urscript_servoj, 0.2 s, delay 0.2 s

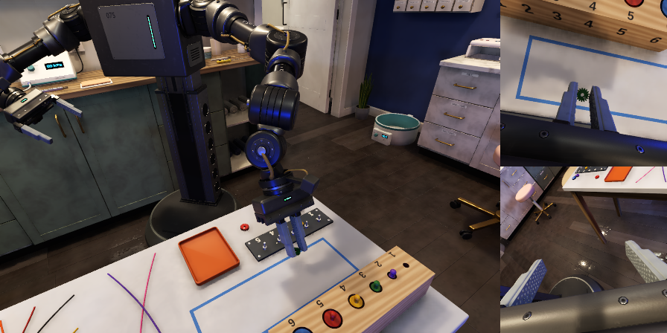R joints 59 38 -57 111 -60 13 -103, 466 -56 212, -9 84 -53, 97 -5 -25, 110. L joints 69 54 -79 58 -56 -28 -50, 633 622 57, 35 34 -87, 69 -72 0, 18. Torso joints 710. Camera 1010 652 487, -81 -25 -53, -26 97 -6
servoj([1.0373, 0.6703, -0.9884, 1.9355, -1.0533, 0.2184, -1.7903]) # right
rq_move(0) # right
servoj([1.2014, 0.9374, -1.3768, 1.0174, -0.9803, -0.4807, -0.8759]) # left
rq_move(214) # left
set_torso([0.710])

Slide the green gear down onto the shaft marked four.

servoj([1.1891, 0.8813, -1.3106, 1.0301, -1.1771, -0.6464, -0.4893]) # left
rq_move(255) # left
